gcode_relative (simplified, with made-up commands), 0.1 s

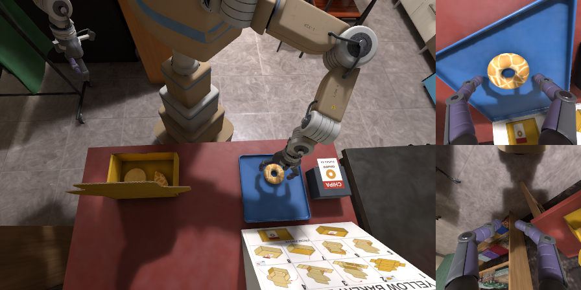R 391 -112 188, 26 0 -97, 0 100 0, 23, tips 0 -20 146, 0 19 146. L 130 637 35, 15 7 -99, -43 90 0, 93, tips 0 55 146, 0 -55 147. Base. Camera 450 579 800, -30 -22 -93, -68 73 5

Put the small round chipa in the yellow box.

T1 G91 G1 X0.0 Y0.0 Z0.0 A0.0 B0.0 C0.0 S23.2
T2 G91 G1 X0.2 Y0.4 Z-0.6 A0.0 B0.0 C0.0 S94.3
